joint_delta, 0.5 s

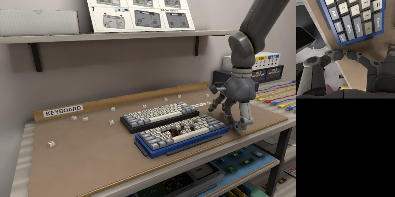R joints 53 22 10 126 -17 38 -5, 362 -295 29, 0 0 -100, 73 -69 0, 8, tips 0 -18 158, 30 123 159, 0 13 160, -30 122 159. Torso joints 686. Base. Camera 203 349 352, 61 -71 -35, -76 -65 -2

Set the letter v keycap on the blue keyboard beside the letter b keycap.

R494441581509474564281492t500502499i500488509m500496499r500492506 B500500500
